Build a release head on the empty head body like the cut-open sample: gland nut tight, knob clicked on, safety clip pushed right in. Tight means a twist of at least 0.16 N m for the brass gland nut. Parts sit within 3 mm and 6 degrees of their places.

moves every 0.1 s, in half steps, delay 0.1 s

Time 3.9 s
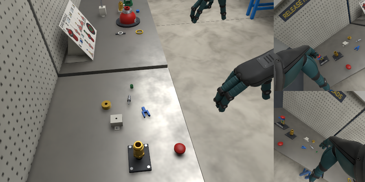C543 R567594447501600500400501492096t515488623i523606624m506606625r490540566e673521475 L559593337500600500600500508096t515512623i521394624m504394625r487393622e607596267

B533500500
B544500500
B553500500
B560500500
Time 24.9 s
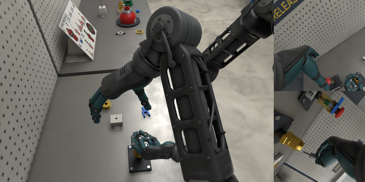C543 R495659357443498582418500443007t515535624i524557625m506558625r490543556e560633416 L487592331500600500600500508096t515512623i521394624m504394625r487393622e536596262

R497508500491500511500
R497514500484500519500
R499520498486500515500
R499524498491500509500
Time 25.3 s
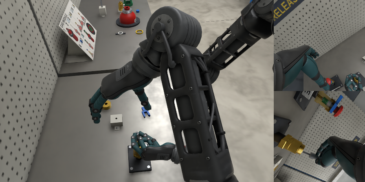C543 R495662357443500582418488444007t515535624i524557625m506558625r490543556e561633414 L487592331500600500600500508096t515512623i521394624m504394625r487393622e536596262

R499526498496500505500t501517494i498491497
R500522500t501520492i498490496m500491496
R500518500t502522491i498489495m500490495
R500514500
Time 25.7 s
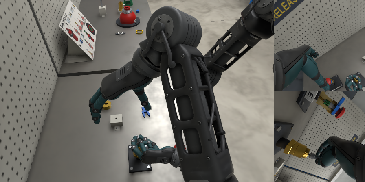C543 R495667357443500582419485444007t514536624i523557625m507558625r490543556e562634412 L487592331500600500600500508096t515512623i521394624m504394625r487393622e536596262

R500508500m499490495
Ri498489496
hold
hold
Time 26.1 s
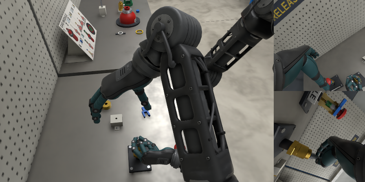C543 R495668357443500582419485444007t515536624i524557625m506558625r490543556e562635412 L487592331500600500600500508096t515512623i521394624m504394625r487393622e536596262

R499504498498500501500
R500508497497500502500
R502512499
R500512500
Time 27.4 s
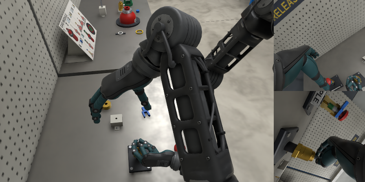C543 R495671357443501582419484444007t515536624i524557625m506558625r490543556e563635410 L487592331500600500600500508096t515512623i521394624m504394625r487393622e536596262

Rt500497500i500503500m500503500
Rt500496500i500505500m500505500
Rt500491500i500510500m500509500r500498504
Ri500508500r500499505
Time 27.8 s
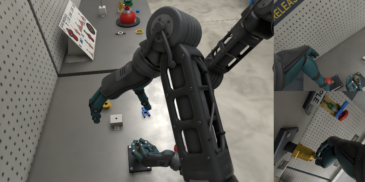C543 R495671357443501582419484444016t515531624i524562625m506562625r490543556e563635410 L487592331500600500600500508096t515512623i521394624m504394625r487393622e536596262

Rt500495500r500500506
Rr500499506
hold
Rr500499503
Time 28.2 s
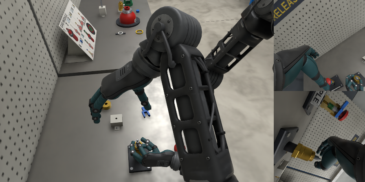C543 R495671357443501582419484444028t515525624i524568625m506568625r490541564e563635410 L487592331500600500600500508096t515512623i521394624m504394625r487393622e536596262

hold
Rr500500501
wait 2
R498484504
R494468512496502498500
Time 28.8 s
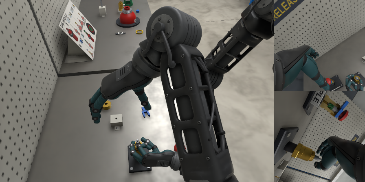C543 R495670357443501582419484444029t514525624i524568625m506568625r490540566e563635411 L487592331500600500600500508096t515512623i521394624m504394625r487393622e536596262

R480458534487512492500e486486532
R467458555477522484500t501493500i500507500m500507500
R455464571468530479500t501484500i500517500m500516500
R453476579461534479500
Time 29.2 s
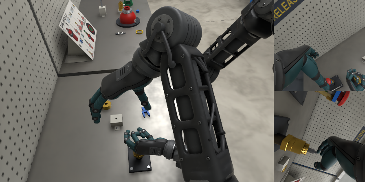C543 R488663368457520588410485459043t515518624i524576625m506576625r490540566e561633418 L487592331500600500600500508096t515512623i521394624m504394625r487393622e536596262

R450486582457538481500t500491500m500509500
R451492583454538483500
R451496583452538487500e495490521
R452500585453538492500e494490519
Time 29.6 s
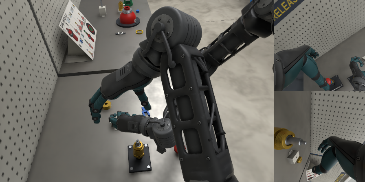C543 R479662385486553584401489490061t515509624i524585625m506585625r490540566e560631423 L487592331500600500600500508096t515512623i521394624m504394625r487393622e536596262

R451506583453540496500e496492515
R453510582451540500500e498494514
R457512584452540504500
R458514586451538507500
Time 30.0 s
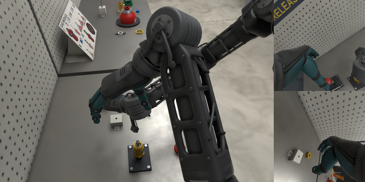C543 R469665402509579560403493524061t515509624i524585625m506585625r490540566e559629426 L487592331500600500600500508096t515512623i521394624m504394625r487393622e536596262

R458520586454540511500
R458522586457540515500
R458526583458540520500
R463532582459540522500
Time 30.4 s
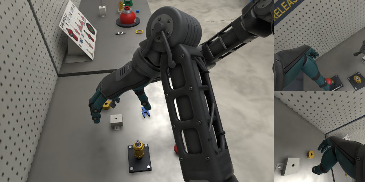C543 R460670419513596526415497553061t515509624i524585625m506585625r490540566e560629428 L487592331500600500600500508096t515512623i521394624m504394625r487393622e536596262

R466540580463538524500
R468546573468534525500
R478548552480524517500
R486542529490512510500
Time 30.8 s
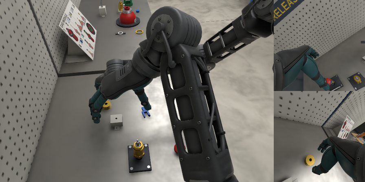C543 R453680433502600501431501573061t515509624i524585625m506585625r490540566e560629428 L487592332500600500600500508096t515512623i521394624m504394625r487393622e536596262

R492524510
hold
R500502500
hold
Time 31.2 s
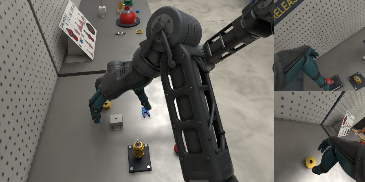C543 R452683435500600500432500574061t515509624i524585625m506585625r490540566e560629427 L487592331500600500600500508096t515512623i521394624m504394625r487393622e536596262

R500504500500502500500
R499518498500512500500
R497536495500520500500
R497546492501524502500
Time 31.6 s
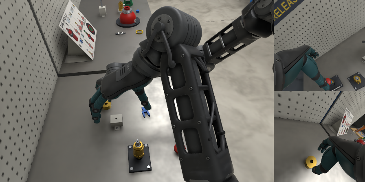C543 R452687434500600499438501579061t515509624i524585625m506585625r490540566e558629424 L487592331500600500600500508096t515512623i521394624m504394625r487393622e536596262

R497548495501524502500
R499544498
R499536498502504499500
R501526502
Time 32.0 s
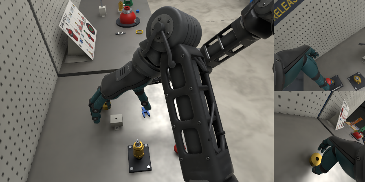C543 R452696434500600500447500585061t515509624i524585625m506585625r490540566e555628419 L487592331500600500600500508096t515512623i521394624m504394625r487393622e536596262

R500518500
hold
hold
R500500500
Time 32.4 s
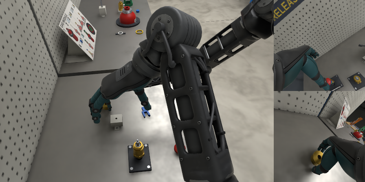C543 R452699434500600501447500585061t515509624i524585625m506585625r490540566e554628418 L487592331500600500600500508096t515512623i521394624m504394625r487393622e536596262

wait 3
Rt500506500i500494500m500495500
hold
Rt500506500i500494500m500495500
Rt500504500i500495500m500495500
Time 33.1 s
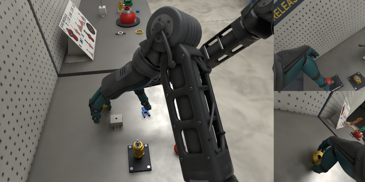C543 R452699434500600501447500585050t515514624i524579625m506580625r490540566e554628418 L487592331500600500600500508096t515512623i521394624m504394625r487393622e536596262

Rt500504500i500495500m500495500
Rt500504500i500495500m500495500
Rt500499500i500501500m500499500
Rt500507499i499498500m500498499
Rt501515497i499494499m500495498r500500497
Rt501521496i499490499m500491498
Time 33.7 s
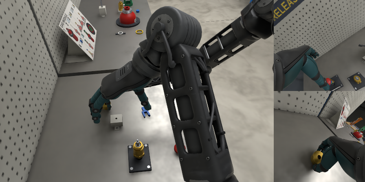C543 R452699434500600501447500585045t515517624i524577625m506576625r490540566e554628418 L487592331500600500600500508096t515512623i521394624m504394625r487393622e536596262

Rr500500497
Rt501520496i499489498m500490498r500500497
hold
Rr500500497
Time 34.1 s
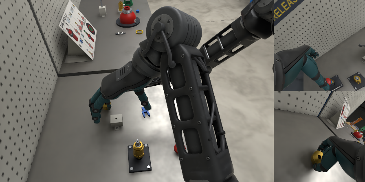C543 R452699434500600501447499585042t515518624i524576625m506575625r490541561e554628418 L487592331500600500600500508096t515512623i521394624m504394625r487393622e536596262

Rt502520496r500501497
R502490499
R502476496r500501498e509500513
R505458489498490501500
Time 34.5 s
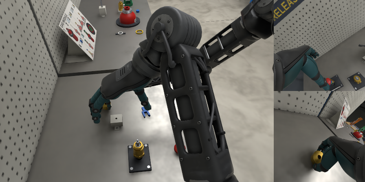C543 R452698433500600500447500585042t515518624i524575625m506575625r490541558e555628420 L487592331500600500600500508096t515512623i521394624m504394625r487393622e536596262

R511442478500472500500r500501498
R520440466500458500500
R523448460500448500500
R522456458500444500500
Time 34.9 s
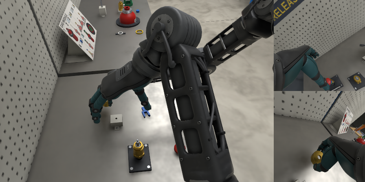C543 R455686428500600500429500571042t515518624i524575625m506575625r490543556e564631427 L487592331500600500600500508096t515512623i521394624m504394625r487393622e536596262

R520460459500442500500
R520466459500442500500
R521470461500442500500e526484550
R521472461500442500500e520478552
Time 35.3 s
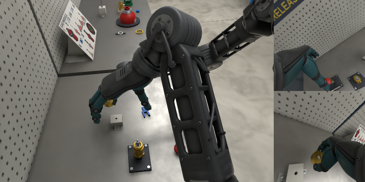C543 R460679419500600501406500535042t515518624i524575625m506575625r490543556e572630437 L487592331500600500600500508096t515512623i521394624m504394625r487393622e536596262

R520474462500442500500
R520474462498442501500
R520476462497444500500
R520478462499444498500
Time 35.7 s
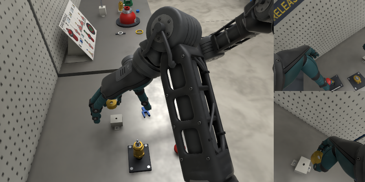C543 R465674410499600501400499493042t515518624i524575625m506575625r490543556e574625447 L487592331500600500600500508096t515512623i521394624m504394625r487393622e536596262

R517478461500442500500
R517478461498442501500
R518480463500442500500
R520482462500442500500
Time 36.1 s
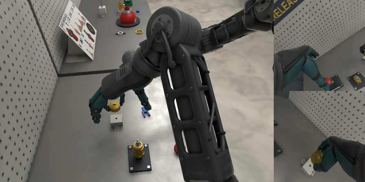C543 R470669402499600501412500452042t515518624i524575625m506575625r490543556e572619452 L487592331500600500600500508096t515512623i521394624m504394625r487393622e536596262

R520482462499444498500
R518482463499444498500
R518484463499442498500
R520484462500442500500
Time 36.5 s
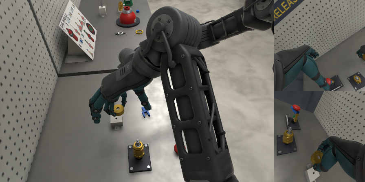C543 R474666394500600501440500420042t515518624i524575625m506575625r490543556e567616452 L487592331500600500600500508096t515512623i521394624m504394625r487393622e536596262

R520484462500444500500
R520486462500444500500
R520486462499442498500
R521488461499442498500
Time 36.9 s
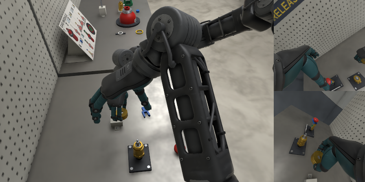C543 R479663386499600501478500402042t515518624i524575625m506575625r490543556e560615448 L487592331500600500600500508096t515512623i521394624m504394625r487393622e536596262

R520488462500444500500
R520488462500444500500
R521490461500442500500
R521490461502442499500
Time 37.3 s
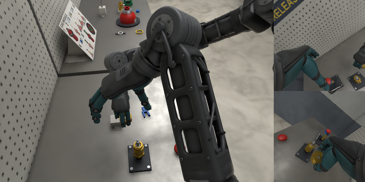C543 R483661377500600500521500402042t515518624i524575625m506575625r490543556e552615441 L487592331500600500600500508096t515512623i521394624m504394625r487393622e536596262

R521492461502444499500t503520496r500501500
R520492459500444500500
R521494461500444500500
R521496461500444500500
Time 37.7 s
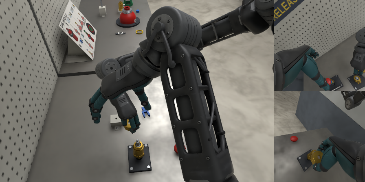C543 R488659369500600500560500420042t516518624i524575625m506575625r490543556e544613432 L487592331500600500600500508096t515512623i521394624m504394625r487393622e536596262

R522498458502444499500
R521504461502448499500
R517512466500458500500
R514514478500472500500e485490479
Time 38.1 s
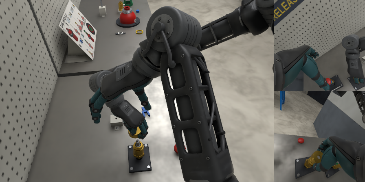C543 R492660361500600500586500449042t516518624i524575625m506575625r490543556e538612422 L487592331500600500600500508096t515512623i521394624m504394625r487393622e536596262

R506508488
hold
R500498500500500500500
hold
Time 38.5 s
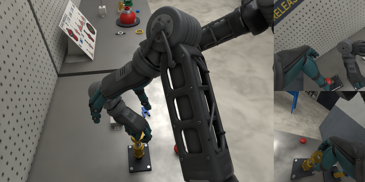C543 R494661358500600500590500457042t516518624i524575625m506575625r490543556e537611421 L487592331500600500600500508096t515512623i521394624m504394625r487393622e536596262

R500506500
R501518502t500520496
R501528502
R500530500
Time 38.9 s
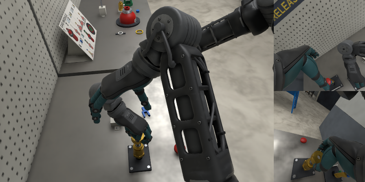C543 R494665359500600500590500457042t516518624i524575625m506575625r490543556e538612421 L487592331500600500600500508096t515512623i521394624m504394625r487393622e536596262

R500530500
R500528500
R500526500
R500522500
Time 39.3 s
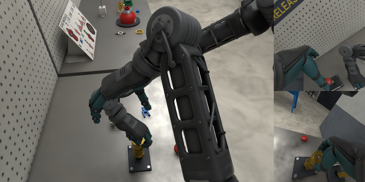C543 R494671359500600500590500457042t515518624i524575625m506575625r490543556e538613419 L487592331500600500600500508096t515512623i521394624m504394625r487393622e536596262

R500516500
R498512501
R498508501
hold
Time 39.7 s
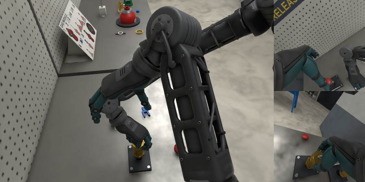C543 R494674359500600500590500457042t515518624i525575625m506575625r490543556e539614419 L487592331500600500600500508096t515512623i521394624m504394625r487393622e536596262

hold
R500500500500522500500
R500500500500548500500
R500500500500578500500
R498500501500600500500
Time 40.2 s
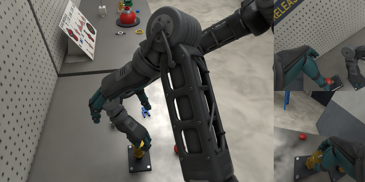C543 R494674359500600500578500437042t515518624i525575625m506575625r490543556e544617425 L487592331500600500600500508096t515512623i521394624m504394625r487393622e536596262

R498500501498610501500t503520496i498490498
R498500504498610501500e577522571
R498498504498608501500
R498498504500608500500
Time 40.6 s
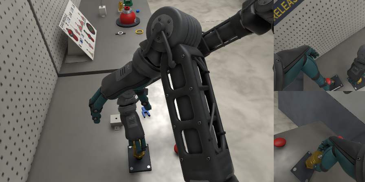C543 R494674359500600500509500400042t516518624i525575625m506575625r490543556e560622439 L487592331500600500600500508096t515512623i521394624m504394625r487393622e536596262

R500500503500606500500e583540507
R500500503498606501500e587554481
R500500503498608501500
R501500504500610500500
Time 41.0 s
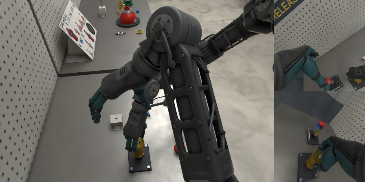C543 R494674359500600500435500424042t516518624i524576625m506575625r490543556e576632437 L487592331500600500600500508096t515512623i521394624m504394625r487393622e536596262

R501500504500612500500e565558405
R501502504500614500500
R501502504502614499500e531538383
R501502504503612498500e481514418
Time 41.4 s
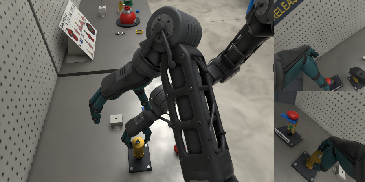C543 R494674359500600498400500496042t517518624i525576625m506575625r490543556e588642416 L487592331500600500600500508096t515512623i521394624m504394625r487393622e536596262

R501502502502612499500t499520496e447500442
R501502504503610500500e450498422
R501502502502600499500
R501502502502586499500
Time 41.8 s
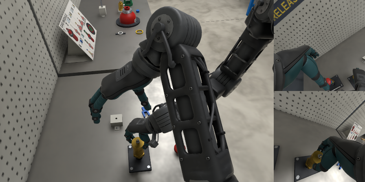C543 R494674359499600499428500569042t517517624i524575625m506573625r490543556e579642399 L487592331500600500600500508096t515512623i521394624m504394625r487393622e536596262

R502502503502564499500e473488441
R502502503502546499500e468488476
R502502503502526499500
hold
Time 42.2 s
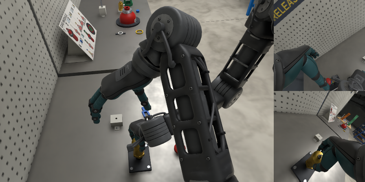C543 R494674359499600500465500594042t516517624i524574625m506573625r490543556e574640390 L487592331500600500600500508096t515512623i521394624m504394625r487393622e536596262

R502502503499502498500
hold
Rt500518497i498492499m500494499
R500504500t500508499i499497499m500498499e494498509
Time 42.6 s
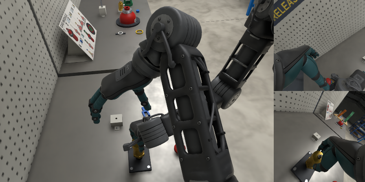C543 R494674359499600500467500594042t516517624i524574625m506573625r490543556e574640390 L487592331500600500600500508096t515512623i521394624m504394625r487393622e536596262

R499504498t500499500i500501500m500501500e489498512
R499502498500496500500t500497500i500503500m500503500e489498515
R499502496500490500500t500496500i500505500m500505500e491500519
R498500497500466500500t500494500i500508500m500509500r500498504e499502540
